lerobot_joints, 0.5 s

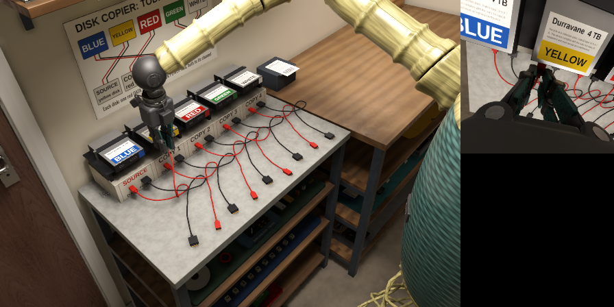R joints 119 25 49 86 -61 -66 70, 852 -126 143, 3 0 -100, -42 -91 -1, 14. Torso joints 580. Camera 309 626 861, 31 -69 -65, -93 -35 -7
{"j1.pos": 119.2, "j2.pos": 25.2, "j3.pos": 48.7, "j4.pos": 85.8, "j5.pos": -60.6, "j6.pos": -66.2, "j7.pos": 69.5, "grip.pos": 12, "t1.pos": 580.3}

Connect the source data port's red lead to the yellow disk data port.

{"j1.pos": 119.3, "j2.pos": 25.1, "j3.pos": 48.6, "j4.pos": 86.0, "j5.pos": -60.7, "j6.pos": -66.0, "j7.pos": 69.7, "grip.pos": 22, "t1.pos": 580.3}
